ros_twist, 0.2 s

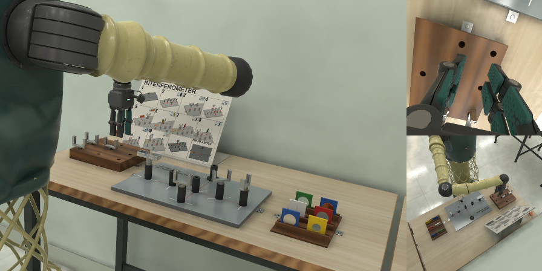R 659 126 121, -1 -1 -100, -100 -7 1, 36. Base. Camera -590 -910 590, 84 47 -28, 51 -86 9

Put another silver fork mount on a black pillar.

twist: {linear: {x: 0.086, y: 0.209, z: -0.055}, angular: {x: 0.00, y: 0.00, z: 0.00}}
gripper: {position: 0.036}
cmd_vel: {linear: {x: 0.000, y: 0.000}, angular: {z: 0.00}}
